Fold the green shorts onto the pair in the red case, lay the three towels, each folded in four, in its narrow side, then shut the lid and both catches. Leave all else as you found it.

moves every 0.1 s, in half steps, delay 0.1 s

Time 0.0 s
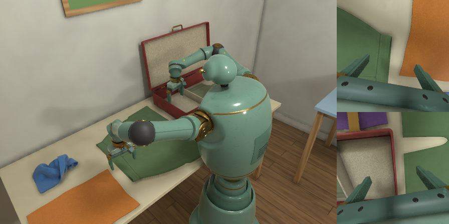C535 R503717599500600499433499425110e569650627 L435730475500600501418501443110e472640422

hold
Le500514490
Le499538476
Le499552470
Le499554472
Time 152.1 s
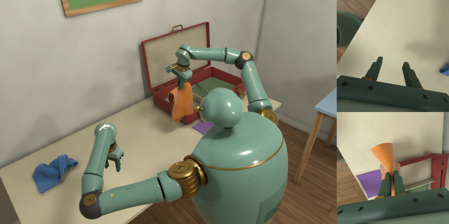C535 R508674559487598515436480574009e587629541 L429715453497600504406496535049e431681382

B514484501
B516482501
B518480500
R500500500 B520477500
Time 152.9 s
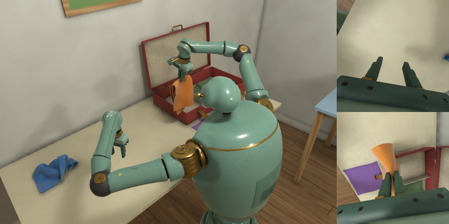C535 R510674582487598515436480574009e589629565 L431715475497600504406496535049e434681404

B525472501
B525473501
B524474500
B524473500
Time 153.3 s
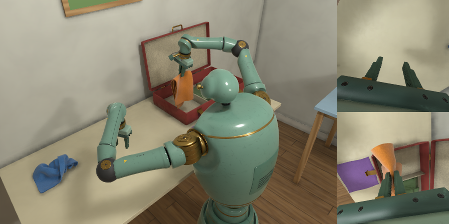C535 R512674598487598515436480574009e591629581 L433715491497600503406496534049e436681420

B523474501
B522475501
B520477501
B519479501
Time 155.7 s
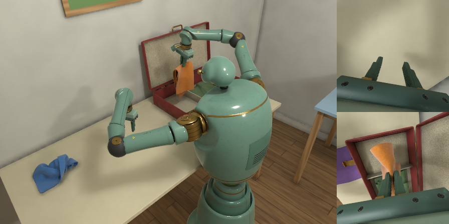C535 R515674629487598515435480573009e594629613 L437715522497600503406496534049e440681451

hold
hold
hold
hold
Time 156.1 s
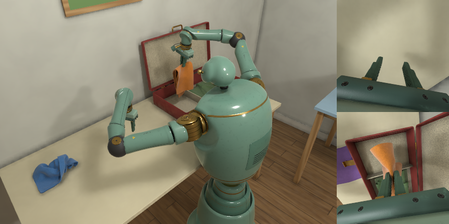C535 R515674629487598515435480573009e594629613 L437715522497600503406496534049e440681451

hold
hold
hold
hold
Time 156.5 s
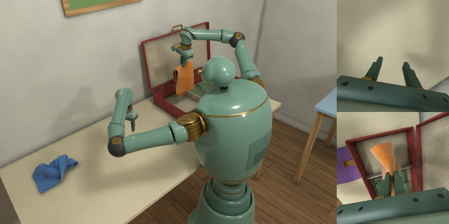C535 R515674629487598515435480573009e594629613 L437715522497600503406496534049e440681451

hold
hold
hold
hold
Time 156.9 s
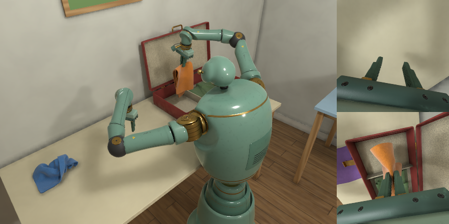C535 R515674629487598515435480573009e594629613 L437715522497600503406496534049e440681451

hold
hold
hold
hold
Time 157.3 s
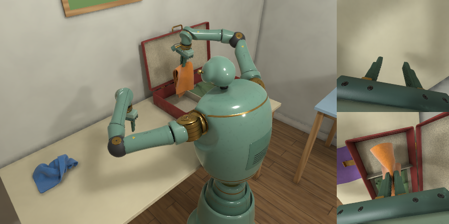C535 R515674629487598515435480573009e594629613 L437715522497600503406496534049e440681451

R496502506
R489504513502500502500
R485506517
R485508517504500502500
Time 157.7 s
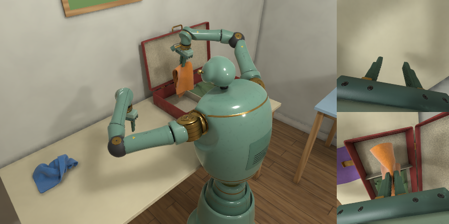C535 R514675631486598516435479573009e593629613 L437715522497600503406496534049e440681451

R485510517
R485510517504500502500
R483510519
R483512521504498502500
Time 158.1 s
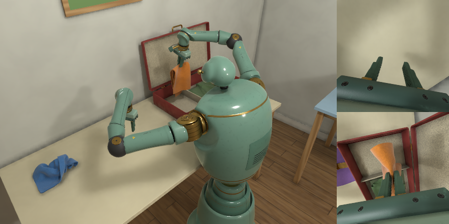C535 R510677635485597518436477573009e590631613 L437715522497600503406496534049e440681451

R483514521504498504500
R483516521504500504500
R481516521504500504500
R481518521504500504500
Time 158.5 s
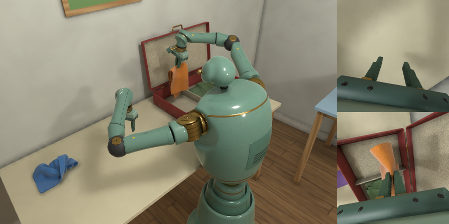C535 R506680639483597520436474573009e587634614 L437715522497600503406496534049e440681451

R481520521504500502500
R481520523506500502500
R481522523506500504500
R481524521506500504500
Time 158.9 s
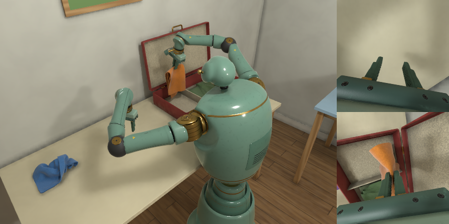C535 R502685644481596522437471572009e583637615 L437715522497600503406496534049e440681451

R483526521504500504500
R483528521504500504500
R481530521506500504500
R481534523506500504500
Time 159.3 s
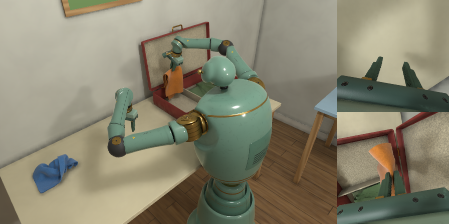C535 R497691649478594525438467571009e579642616 L437715522497600503406496534049e440681451

R481538523506500504500
R481542523506500504500
R485540517506500504500
R489538513506500506500
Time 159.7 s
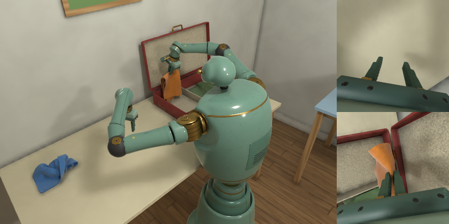C535 R493700654476593528439463570009e576648617 L437715522497600503406496534049e440681451

R498534504
R508528492504500502500
R519522479504500502500
R526520467502500504500
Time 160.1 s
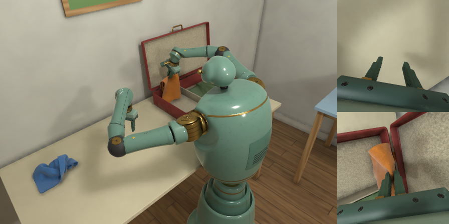C535 R492708655474591531440459569009e577652619 L437715522497600503406496534049e440681451

R532520464502500504500
R534520462
R530522463
R526524469
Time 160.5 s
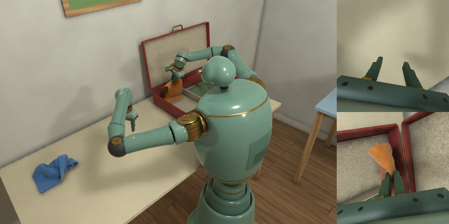C535 R499713648471590533441457568009e586651622 L437715522497600504406496534049e440681451

R523524473500500500500
R523526473
R523526473
R521526473
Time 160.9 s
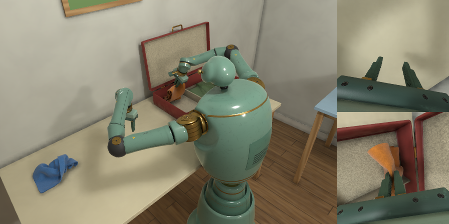C535 R504718641471590533441456568009e591652623 L437715522497600503406496534049e440681451

R521526475
R521524475
R521524475
R519524477
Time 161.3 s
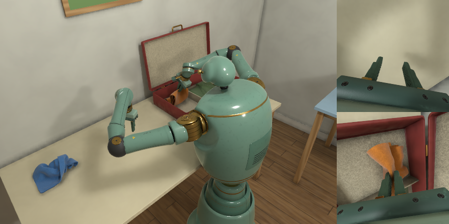C535 R509724636471590533441457568009e594653625 L437715522497600503406496534049e440681451

R519524479
R517522479
R517520479
R517520481498500498500
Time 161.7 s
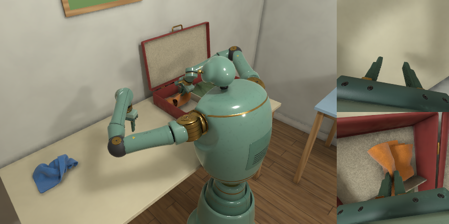C535 R513730631472590533441457568008e596655625 L437715522497600503406496534049e440681451

R517520481e502498500
R517518481e504498500
R515516483498500498500
R515516483
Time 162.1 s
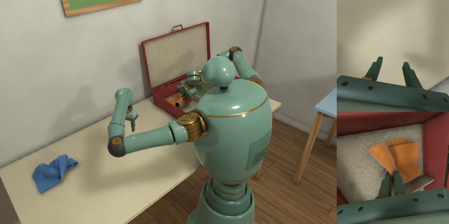C535 R517734627472591532441458568009e597656626 L437715522497600503406496534049e440681451

R513516483
R513516485498500500500
R513514487
R511512487498500498500
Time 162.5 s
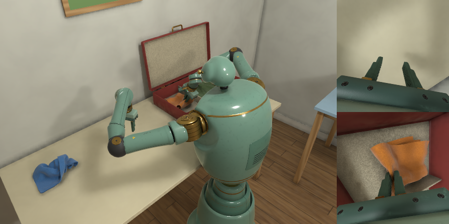C535 R520738623473591531440459569009e598657626 L437715522497600503406496534049e440681451

R511512489
R511512489
R511510489
R508508490
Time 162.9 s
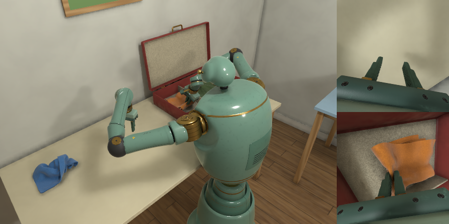C535 R522741621474592530440460569008e598659626 L437715522497600503406496534049e440681451

R504506494
R502502496498500498500
hold
R500498500500500500500
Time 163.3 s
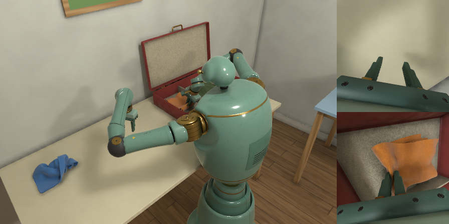C535 R523742619475592530440461570008e598659627 L437715522497600503406496534049e440681451

hold
hold
hold
hold
R504500496
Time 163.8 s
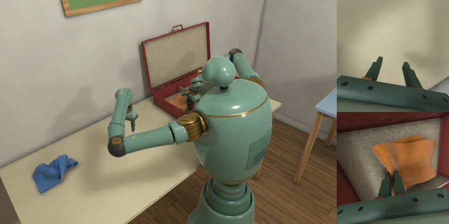C535 R523742619475592530440461570008e598659627 L437715522497600503406496534049e440681451

R508502490
R513502487502500502500
R513502485
R513502485
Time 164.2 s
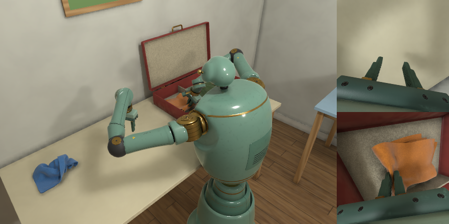C535 R525743617474592530440460569008e599659627 L437715522497600503406496534049e440681451

R513502485
R511502487502500502500
R509502488
R506502494
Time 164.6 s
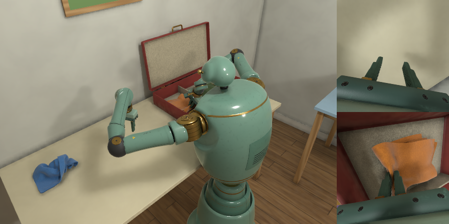C535 R528743614473591531440459569008e600660627 L437715522497600503406496534049e440681451

hold
hold
hold
R500498500500500500520
hold
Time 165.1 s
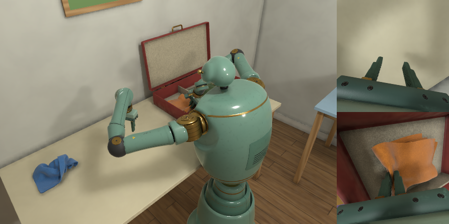C535 R528744614473591531440459569008e600660627 L437715522497600503406496534049e440681451

hold
hold
hold
hold
R504490494
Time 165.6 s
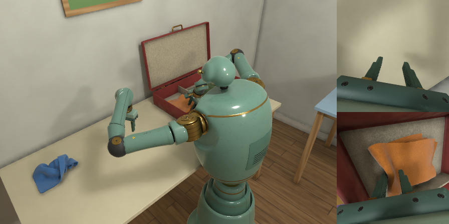C535 R528743614473591531440459569029e600660627 L437715522497600503406496534049e440681451

R513474489
R517460485498500498500
R515450481496500498500
R509444482494500496504
